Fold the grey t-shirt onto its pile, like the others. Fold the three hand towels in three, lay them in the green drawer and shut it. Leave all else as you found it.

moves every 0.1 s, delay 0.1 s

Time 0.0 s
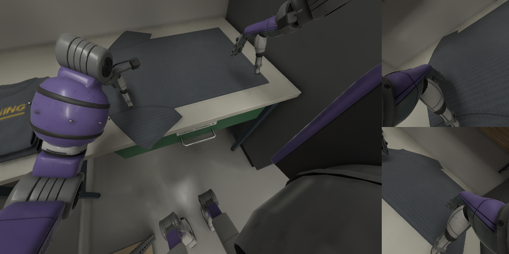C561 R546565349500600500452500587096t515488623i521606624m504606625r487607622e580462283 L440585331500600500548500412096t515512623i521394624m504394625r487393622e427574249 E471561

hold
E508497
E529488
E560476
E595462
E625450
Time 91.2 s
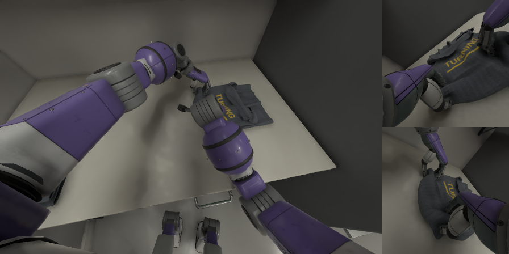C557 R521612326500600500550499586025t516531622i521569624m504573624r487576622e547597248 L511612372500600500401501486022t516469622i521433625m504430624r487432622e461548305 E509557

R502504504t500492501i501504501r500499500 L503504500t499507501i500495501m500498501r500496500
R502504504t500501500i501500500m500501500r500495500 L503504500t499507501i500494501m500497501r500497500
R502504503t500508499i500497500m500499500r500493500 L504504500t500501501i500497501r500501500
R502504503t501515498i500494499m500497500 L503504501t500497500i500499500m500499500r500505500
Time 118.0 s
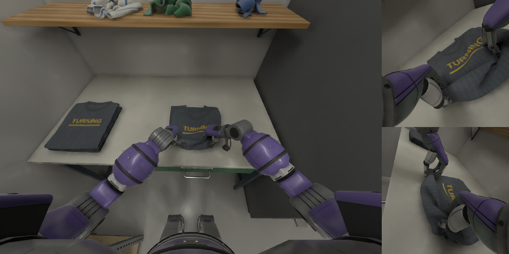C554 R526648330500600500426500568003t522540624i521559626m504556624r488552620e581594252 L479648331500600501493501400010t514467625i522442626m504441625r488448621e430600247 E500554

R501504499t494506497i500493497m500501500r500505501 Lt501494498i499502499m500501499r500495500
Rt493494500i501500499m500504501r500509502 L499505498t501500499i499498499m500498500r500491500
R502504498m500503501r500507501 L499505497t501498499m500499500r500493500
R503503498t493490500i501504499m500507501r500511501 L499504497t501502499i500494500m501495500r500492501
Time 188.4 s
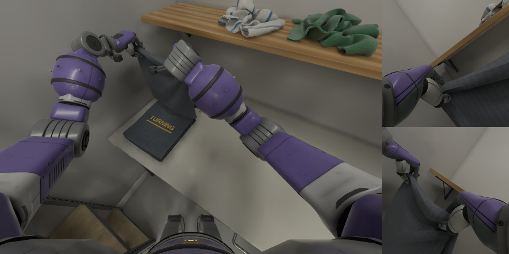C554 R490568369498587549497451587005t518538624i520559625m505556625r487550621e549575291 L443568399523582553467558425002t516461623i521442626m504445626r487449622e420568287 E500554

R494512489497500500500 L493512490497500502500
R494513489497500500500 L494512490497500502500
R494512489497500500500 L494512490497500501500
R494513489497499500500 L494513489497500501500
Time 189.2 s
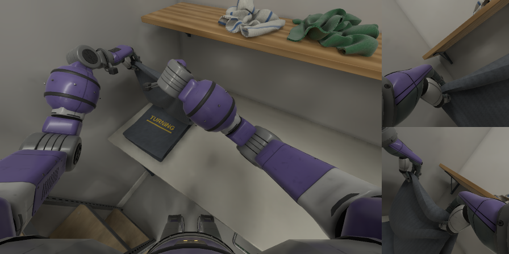C554 R485579360498590543496457590005t518538624i520559625m505556625r487550621e548579287 L438579390521586546465550421002t516461623i521442626m504445626r487449622e414573280 E500554

R493513489497499500500 L494513489497500501500
R494513489497499499500 L494513489497500502500
R495514489 L494514489497500502500
R494514489497500500500 L494514489497500501500
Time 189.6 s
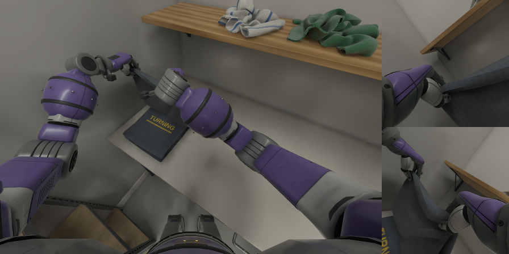C554 R482585355498592539495461592005t518538624i520559625m505556625r487550621e547582284 L436584385519589542464546419002t516461623i521443626m504445626r487449622e412575276 E500554

R494515488497499500500 L495514489497500501500
R494514489497499500500 L494514489497500501500
R495514489 L494515489497500501500
R495515489497500500500 L494515489497500501500
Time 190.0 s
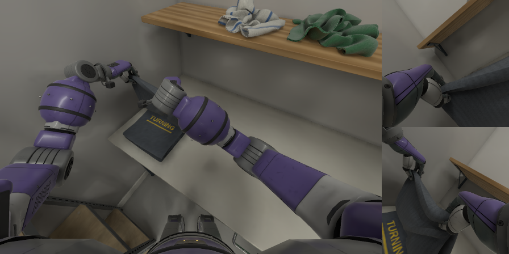C554 R480591351498593536494464593005t518538624i520559625m505556625r487550621e546585281 L433591380517591539463542417002t516461623i521443626m504445626r487449622e410577272 E500554

R494515488497499500500 L494515489497500502500
R494516488497499500500 L494515488497500502500
R494516488497499500500 L494515488497500501500
R494515488e499504495 L494516489497500501500
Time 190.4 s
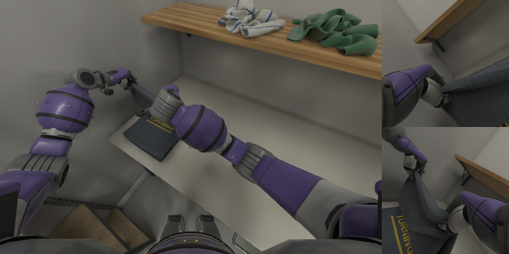C554 R477597346497595532493468594005t518538624i520559625m505556625r487550621e545588278 L431597376515592535462538416002t516461624i521443626m504445626r487449622e408579268 E500554

R494515489497500499500 L494516490497500501500
R497510493498500499500 L497510493498500501500
L499503497
hold
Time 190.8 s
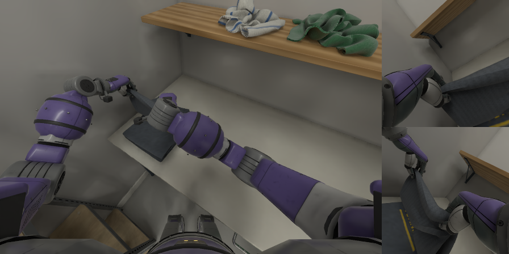C554 R475603342498596529492471595004t518538624i520559625m505556625r487550621e544589276 L429603371514594532462535414002t516461624i521443626m504445626r487449622e407580264 E500554

hold
R500500500
Le504503501
Le513509503
Le523515504
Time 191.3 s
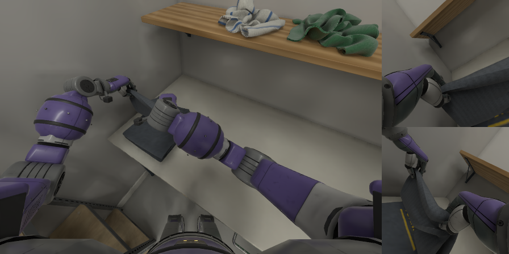C554 R475603342498596529492471595004t518538624i520559625m505556625r487550621e544589276 L429602371514594532462535414002t516461624i521443626m504445626r487449622e407580264 E500554

Le528516506
Le529514507
Le529512508
hold
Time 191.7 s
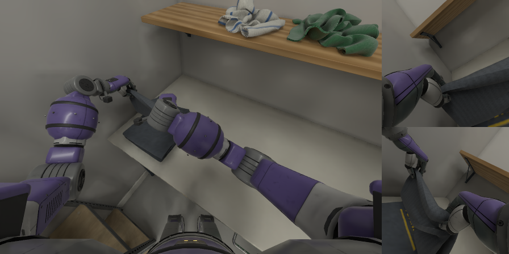C554 R475603342498596529492471595004t518538624i520559625m505556625r487550621e544589276 L429603371514594532462535414002t516461624i521443626m504445626r487449622e417586266 E500554

hold
hold
hold
hold
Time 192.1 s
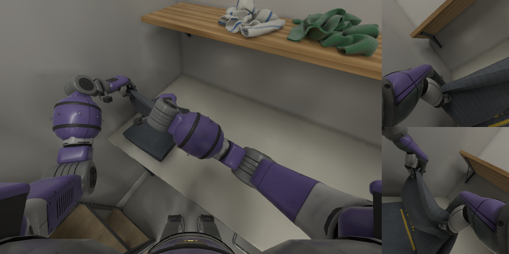C554 R475603342498596529492471595004t518538624i520559625m505556625r487550621e544589276 L429603371514594532462535414002t516461624i521443626m504445626r487449622e422588267 E500554

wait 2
R500501499 L499501499
R498506495499500500500 L497506496499500500500
R496511491498499500500 L496511492498500501500
R494514489 L495514489497500501500e501505492
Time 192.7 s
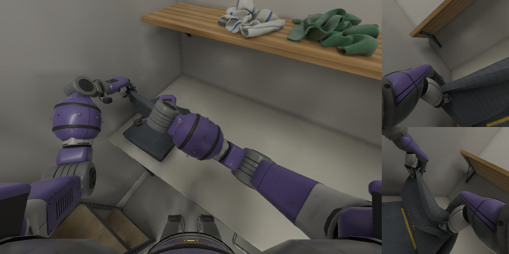C554 R475604340498596528492471596004t518538624i520559625m505556625r487550621e544590275 L428604370514594531462534414002t516461624i521443626m504445626r487449622e421588267 E500554

R494514489498499500500 L494515488497500501500
R494514489498499500500 L495514489497500501500
R494515489498499500500 L494514489
R494515488498499500500 L494514489498500501500
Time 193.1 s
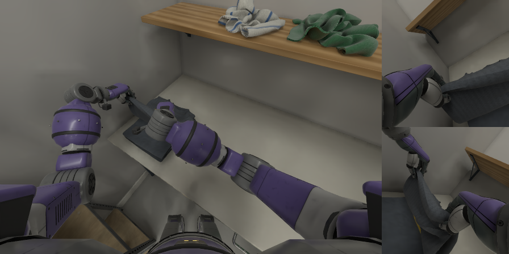C554 R472610336497597526491474596004t518538624i520559625m505556625r487550621e543592273 L426610365512595527461530413002t516461624i521443626m504445626r487449622e421590263 E500554

R495514489 L494515489497500501500
R495514489498499499500 L494514489497500502500
R495514489498499499500 L494515489
R494514489498499500500 L495514490498500501500
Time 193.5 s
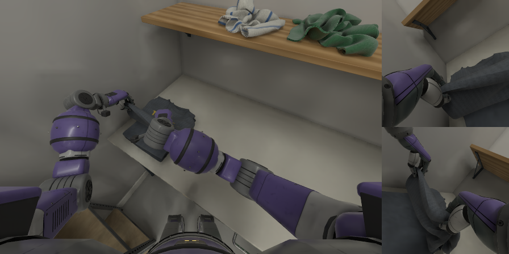C554 R470616331498597524489476597004t518538624i520559625m505556625r487550621e543594269 L423616361510597524461526412002t516461624i521443626m504445626r487449622e420592259 E500554

R494514489498499500500 L495514489497500501500
R494514489498499500500e499503496 L494514489497500501500
R495515489498499500500e500503496 L494514489497500501500
R495515489498499500500e499503494 L494515489497500501500
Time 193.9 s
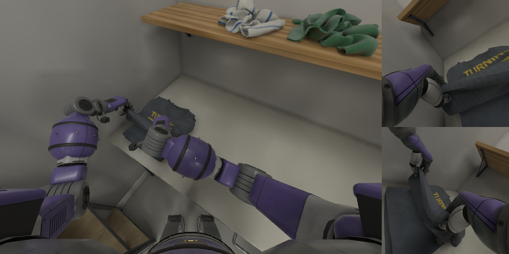C554 R467622326497598521488479597004t518538624i520559625m505555625r488550621e542595266 L421622356509597521460523411002t516461624i521443625m504445626r487449622e419593255 E500554

R494514488e498503493 L494513490498500501500
R494513488499500500500 L494514489
R495514489499501500500 L494515489
R494514489 L493514489500501500500
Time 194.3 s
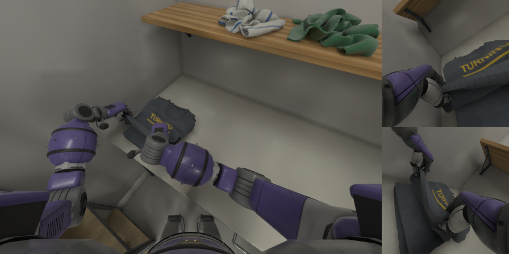C554 R465628322497598520488480597004t518538624i520559625m505555625r488550621e541596264 L419628351508598518460520411002t516461624i521443625m504445626r487449622e418594251 E500554

R494514488500501500500 L493514489
R494514488500502500500e497501498 L494514489
R494515488e498498504 L494515489499501500500
R495514490i500482493e499496507 L494514490
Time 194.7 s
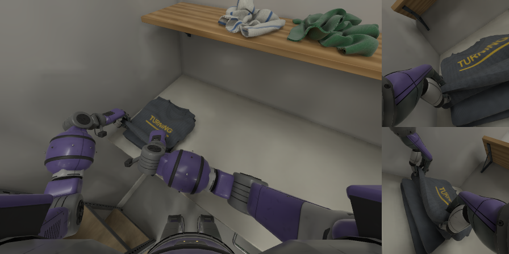C554 R463634317498598520490480597004t518538624i520559625m505555625r488550621e539598261 L416634347508598518459520411002t516461624i521443625m504445626r487449622e418595247 E500554

R495514489499501500500e498496507 L493514489
R495514488499502500500e497496507 L494514489500501500500
R494514488499502500500e496497506 L494515489
R496511492e497498504 L495512492
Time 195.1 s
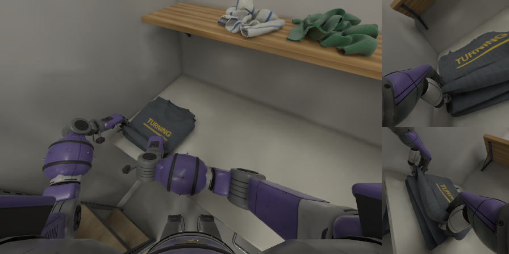C554 R460639313498598521492479597005t519538624i519559625m505556625r487550621e538596264 L414638343509598519458521412003t516462624i521443625m504444626r487449622e417595244 E500554

R498509494 L498510495
hold
hold
hold
hold
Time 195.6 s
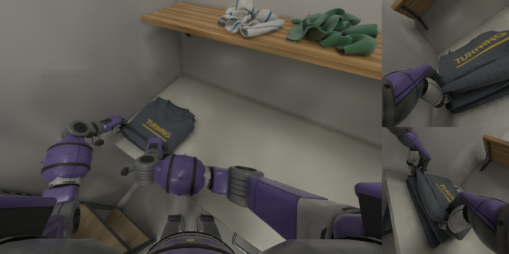C554 R460639313498598521492479597005t519538624i519560625m505556624r487551621e537595266 L413639342509598520458522412004t516463624i521443625m504444626r487450622e416596243 E500554

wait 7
E503500
E520500
E548500
E575500
E586500
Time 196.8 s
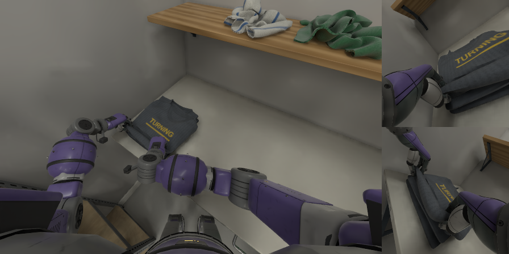C554 R465639315500598521498478598005t519538624i519560625m505556624r487551621e539595263 L420639347510598519453522415004t516463624i521443625m504444626r487450622e417596248 E504554

E573500
hold
hold
hold
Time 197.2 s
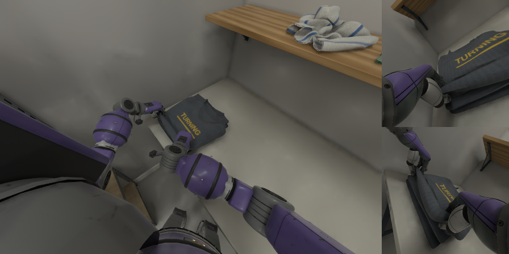C554 R493639322506598521528479593005t519538624i519560625m505556624r487551621e548595250 L460639366516598515429522433004t516463624i521443625m504444626r487450622e427596272 E521554

hold
hold
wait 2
R498504497 L498505498
R498500497e503498504 L498501498
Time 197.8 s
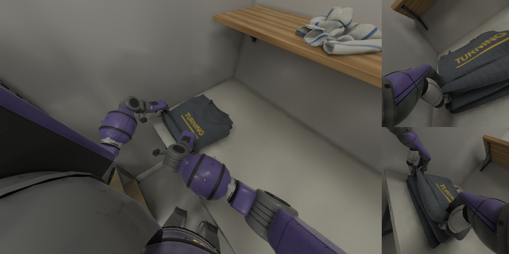C554 R495639322507598520531479593005t519538624i519560625m505556624r487551621e549595249 L463639367516598515427522435004t516463624i521443625m504444626r487450622e428596274 E523554

R498497498e505495508 L498497499
R499495499e505494508 L499495499
R500496499e503496504 L499496500
Lm501512495
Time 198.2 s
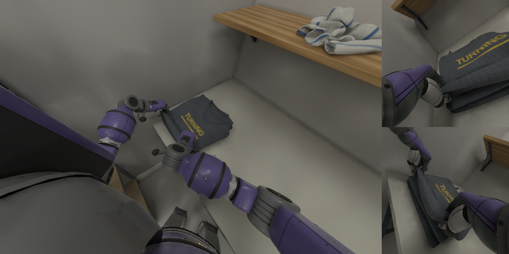C554 R495637321506598519530480593004t519538624i519559625m505556625r487550621e551594250 L463637366515598514427521435003t516462624i521443625m504444626r487449622e428595273 E523554

hold
Li499518492
Lr500502499
R499501499
Rt499522491i501485495m500494498r501500500 Lm501512494
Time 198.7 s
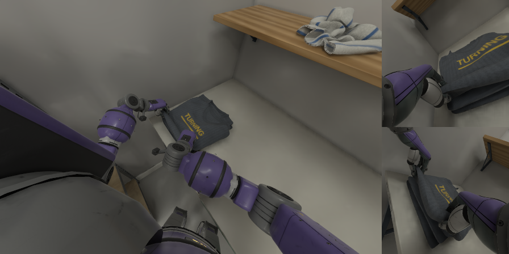C554 R495637321506598519530480593004t519539624i519560625m505556625r487550621e551593251 L463636367515598513427520435003t516462624i523443625m504445626r487449622e428595274 E523554

R498502498t497507497i501494498m499500499r500506501
Rt496496500i501500499m499504500r500508500
R498502497t496496500i501500499r500509500
R499501497t495492500i501504499m500507500r500510500
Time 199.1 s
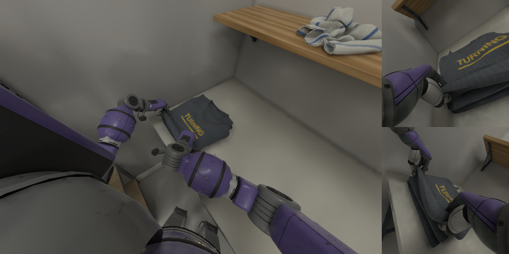C554 R495637320506598519530480593010t518535624i520561625m504559625r488556621e551594251 L463636367515598513427520435003t517462624i524443625m504445626r487450622e428595274 E523554

R499501497i501501500r500506501
R499502497t497491500i500506500m500509500r500507500
R499502497i500503500m500503500r500503500
R499501496t500494500i500508500m500505500r500506500
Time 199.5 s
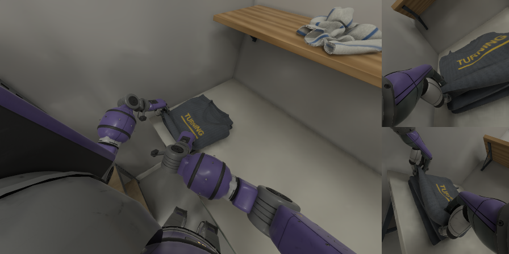C554 R494637319506598519530480593025t514527624i521566625m504567625r488565621e550594250 L463636367515598513427520435003t517462624i524443625m504445626r487450622e428595274 E523554

R499500496t501499500i500505500m500502500r500503500
R499501496t502496500i500507500m500506500r500507500
R499501496t501498500i500501500m500503500r500504500
R499501496t501494500i500504500m500506500r500507500
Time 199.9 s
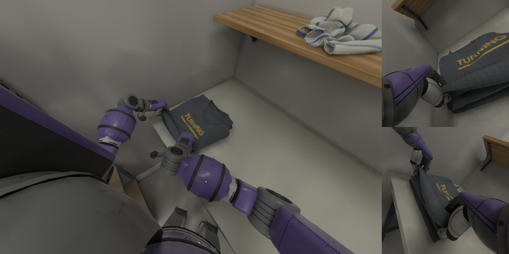C554 R494637318506598519530481593035t515522624i521574625m504571625r488571621e550594250 L463637367515598513427520435003t517462624i524443625m504445626r487450622e428595274 E523554

R499500496t500497500i500501500m500503500r500503500
R499500496t500493500i500505500m500506500r500506500
R499500495
R499496495t500496500
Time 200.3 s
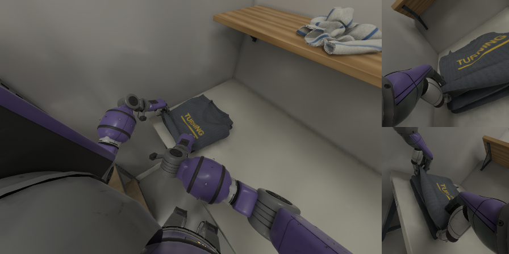C554 R493637316506598519530480593045t515517624i521577625m504577625r488577622e551595249 L463637367515598513427520435003t517462624i524443625m504445626r487450622e428595274 E523554

R499491494
R499484493r500501500
R499480492
R500480492e503498504
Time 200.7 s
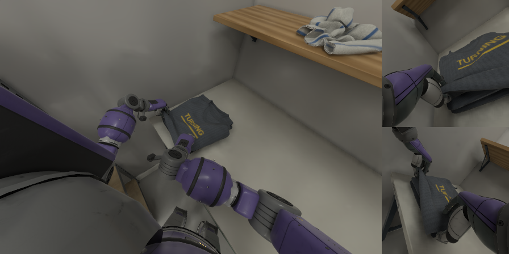C554 R493633313506598519530480593050t515514624i521579625m504579625r488580621e551595248 L463637367515598513427520435003t517462624i524443625m504445626r487450622e428595274 E523554

R503483493501499499500t500499500i500502500m500501500r500501500
R509488493503495499500
R515491493506491499500t500498500m500502500r500502500
R524495495508488499500
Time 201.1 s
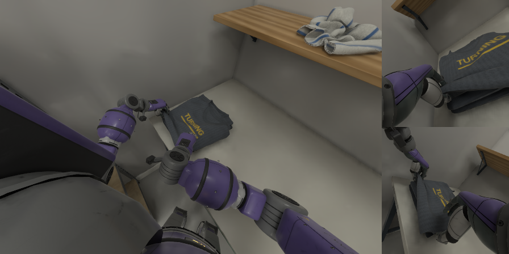C554 R495626310506597522526477594052t515514624i522580625m504580625r488580621e555595248 L463637366515598513427520435003t517462624i524443625m504445626r487450622e428595274 E523554

R531496497508487499500t500498500i499502500m500502500r500502500
R538496499508487500500e555486486
R541496500508488500500t500498500i500503500m500502500r500502500e557481484
R542497502508488500500e555478481
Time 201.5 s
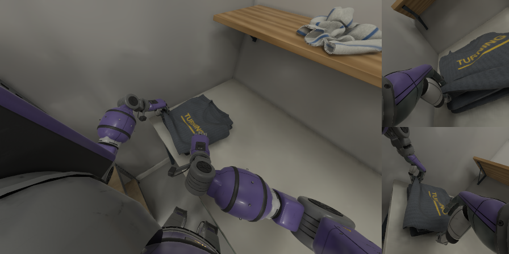C554 R508624310501594534509466594055t515512624i521582625m504582625r488582621e574592243 L463637366515598513427520435003t517462624i524443625m504445626r487450622e428595274 E523554

R542499503508488499500t500498500i500502500m500503500r500502500e551476478
R539499504509488499500e544475478
R535499506509488500500
R531501507507488501500
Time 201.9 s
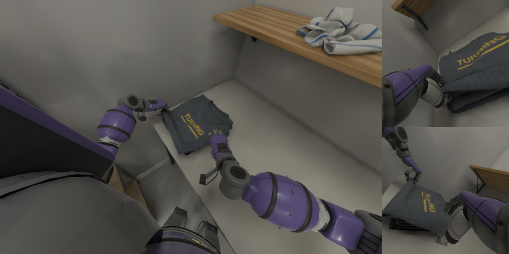C554 R524623312496589545492455589059t515510624i521584625m504584625r488584621e594582236 L463637367515598513427520435003t517462624i524443625m504445626r487450622e428595274 E523554

R528502508506488502500
R525503507506489502500
R525504507506489502500
R523505508505489503500
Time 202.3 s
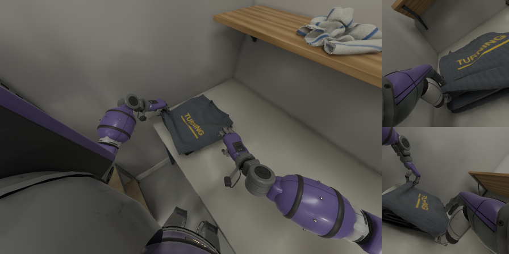C554 R535623315486585552479447582060t515510624i521584625m504585625r488584621e605574228 L463637366515598513427520435003t517462624i524443625m504445626r487450622e428595274 E523554

R523506508505489503500
R522507509506489503500
R518507509506489503500
R511506509505490502500
